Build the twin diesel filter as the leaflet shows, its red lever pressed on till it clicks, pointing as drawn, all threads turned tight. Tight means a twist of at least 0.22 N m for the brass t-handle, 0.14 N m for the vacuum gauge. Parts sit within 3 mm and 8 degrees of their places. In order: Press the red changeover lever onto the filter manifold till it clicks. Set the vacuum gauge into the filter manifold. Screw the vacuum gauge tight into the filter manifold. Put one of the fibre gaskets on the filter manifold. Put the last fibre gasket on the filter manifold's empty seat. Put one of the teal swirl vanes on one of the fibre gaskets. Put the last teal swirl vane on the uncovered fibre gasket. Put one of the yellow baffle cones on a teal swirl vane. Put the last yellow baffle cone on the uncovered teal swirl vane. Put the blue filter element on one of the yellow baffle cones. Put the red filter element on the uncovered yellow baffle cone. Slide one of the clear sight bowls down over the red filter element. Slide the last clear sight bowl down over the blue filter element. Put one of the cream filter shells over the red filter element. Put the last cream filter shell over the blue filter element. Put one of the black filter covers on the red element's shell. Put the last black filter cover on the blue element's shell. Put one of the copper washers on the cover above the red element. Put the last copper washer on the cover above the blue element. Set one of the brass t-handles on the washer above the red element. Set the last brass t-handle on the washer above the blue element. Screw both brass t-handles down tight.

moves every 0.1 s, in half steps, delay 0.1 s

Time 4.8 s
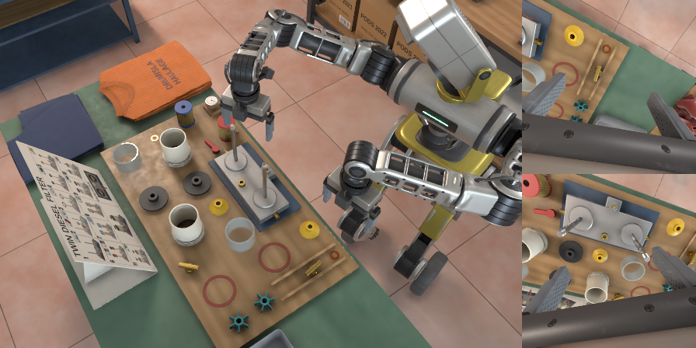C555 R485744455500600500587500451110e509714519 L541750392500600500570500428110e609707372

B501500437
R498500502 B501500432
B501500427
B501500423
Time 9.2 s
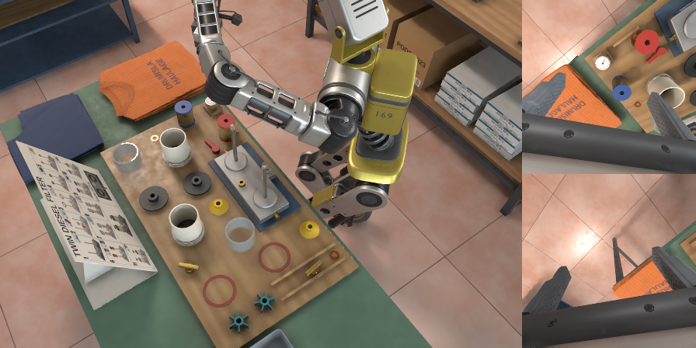C555 R477745598500600500508500400110e543714614 L455750516500600500479500402110e476707448

R500500498500498500500 B502500562
B501500567
B501500572
R500500500 L502498498 B501500576
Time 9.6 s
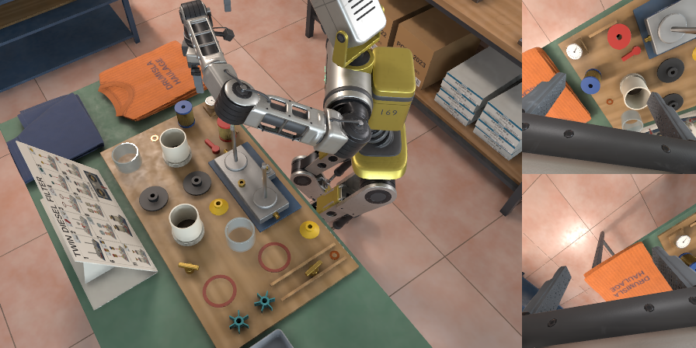C555 R457744578500600500528500404110e518714606 L452750494500600500499500400110e485707431

R498500500 B502500579
B502500581
L500500500 B502500582
B501500582
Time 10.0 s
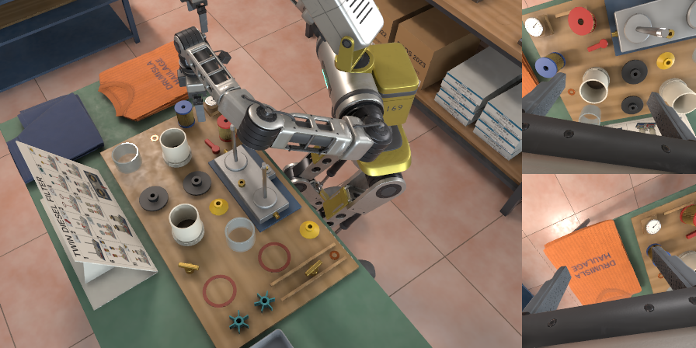C555 R438745548500600500551500414110e490714591 L454750465500600500523500403110e501707413

B501501580
B501501578
B501500575
B501500571
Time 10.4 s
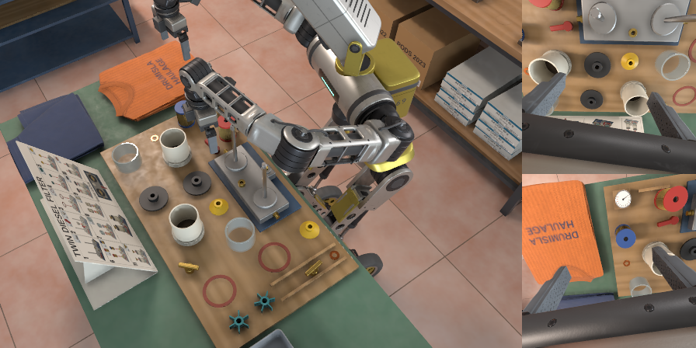C555 R428744520500600500568500426110e468714570 L461750442500600500543500410110e521707399

B501500565
B501500559
B501500552
R500500502 L498500502 B501500544
